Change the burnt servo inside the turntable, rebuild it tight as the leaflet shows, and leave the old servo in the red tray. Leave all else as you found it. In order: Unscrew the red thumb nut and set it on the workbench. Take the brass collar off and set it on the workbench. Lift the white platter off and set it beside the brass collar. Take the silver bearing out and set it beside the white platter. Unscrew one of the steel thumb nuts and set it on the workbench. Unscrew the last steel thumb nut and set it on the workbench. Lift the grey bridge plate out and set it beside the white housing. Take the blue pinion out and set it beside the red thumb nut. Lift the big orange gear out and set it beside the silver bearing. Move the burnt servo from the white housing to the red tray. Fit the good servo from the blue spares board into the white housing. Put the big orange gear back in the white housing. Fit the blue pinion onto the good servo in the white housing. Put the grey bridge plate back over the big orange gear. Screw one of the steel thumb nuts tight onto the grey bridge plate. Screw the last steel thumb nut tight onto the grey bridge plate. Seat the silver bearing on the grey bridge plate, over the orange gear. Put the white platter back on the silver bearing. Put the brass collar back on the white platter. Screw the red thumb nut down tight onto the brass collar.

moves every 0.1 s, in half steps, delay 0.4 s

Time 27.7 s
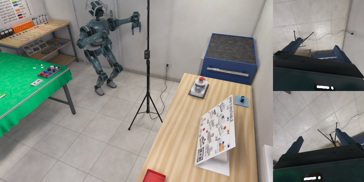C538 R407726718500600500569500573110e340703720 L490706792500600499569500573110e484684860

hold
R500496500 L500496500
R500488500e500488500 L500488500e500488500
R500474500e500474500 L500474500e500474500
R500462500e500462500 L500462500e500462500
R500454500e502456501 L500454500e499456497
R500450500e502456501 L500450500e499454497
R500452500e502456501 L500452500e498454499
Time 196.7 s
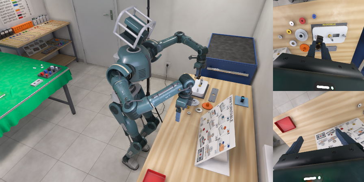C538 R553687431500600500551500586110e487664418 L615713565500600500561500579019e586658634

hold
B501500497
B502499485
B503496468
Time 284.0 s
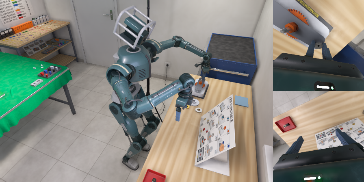C538 R553685431500600500551500586110e487663418 L641742598501600499530500595024e580670640

L498500504501616503500
L498500504501618503500
L498500504501618503500
L499500502501616503500e500494500
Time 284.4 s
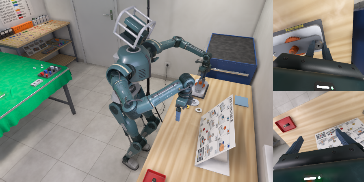C538 R553685431500600500551500586110e487663418 L641742598501600500593500537024e580670640

L499500502501616503500
L501500503501618503500
L501500503501618503500
L501500503500616500500
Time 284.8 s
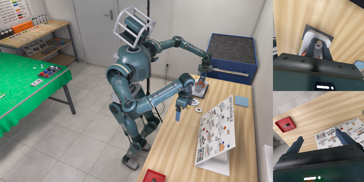C538 R553685431500600500551500586110e487663418 L641742598500600500593499462024e580670640

L501500503500616500500
L502500501500610500500e500496500
L502500501500568500500
L500500500500524500500
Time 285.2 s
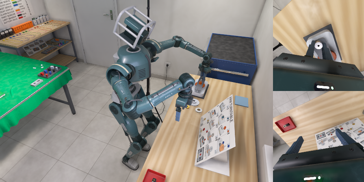C538 R553685431500600500551500586110e487663418 L641742598500600500529500404024e580670640

hold
hold
L500500500500488500515
L500500500500472500509
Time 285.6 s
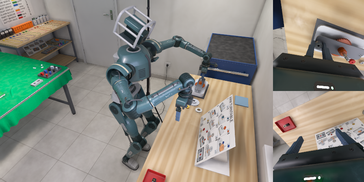C538 R553685431500600500551500586110e487663418 L641742598500600500457500410024e580670640

L500500500500436500500
L500500500500402500500
L500500500501386498500
L501500498501382498500e503492499
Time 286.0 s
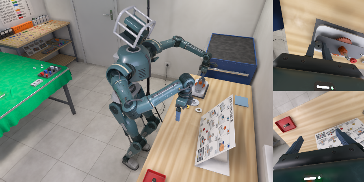C538 R553685431500600500551500586110e487663418 L641742598500600500462500407030e580670640

L500500500501382498500
L502498501500384500500
L499500502500384500500
L500500500501384498500
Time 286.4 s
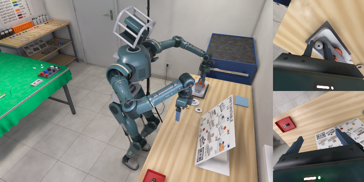C538 R553685431500600500551500586110e487663418 L641742598500600500522500402033e580670640

L500500500501382498500
L500500500500384500500
L500500500500382500500
L500500500500384500500e500496500
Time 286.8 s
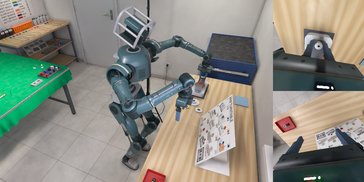C538 R553685431500600500551500586110e487663418 L641742598500600500594500466033e580670640

L501500498501384498500
L501500498501384498500
L498502499500382500500
L499500502500384500500
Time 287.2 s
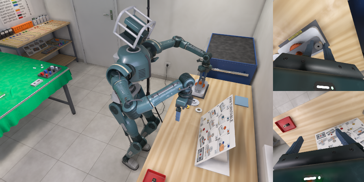C538 R553685431500600500551500586110e487663418 L641742598500600500586500551033e580670640

L500498500500384500500e503492499
L500500500501384498500
L501500498501382498500
L499500502500384500500
